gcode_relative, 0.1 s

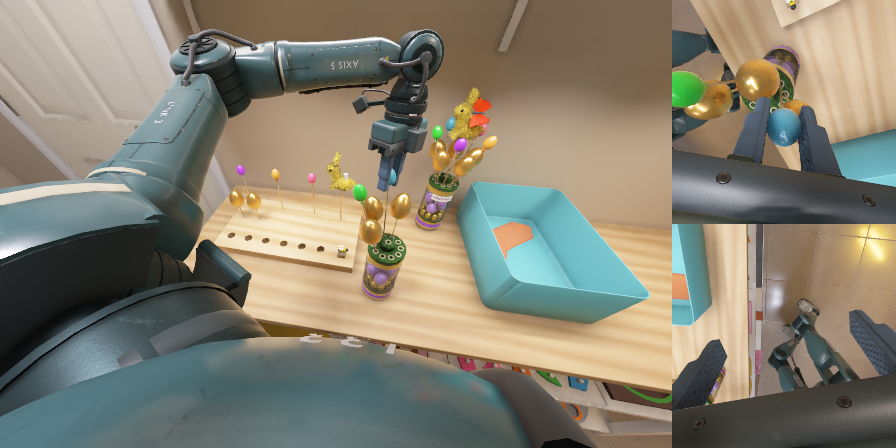R 409 -378 485, -1 0 -100, -70 -72 1, 110. L 467 195 326, -14 -3 -99, 98 -18 -13, 25. Base. Head 37 46. Camera 93 49 600, 56 42 -72, 60 -80 0

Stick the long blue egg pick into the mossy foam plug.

T2 G91 G1 X0.0 Y-0.1 Z0.0 A0.4 B0.2 C0.0 S35.5
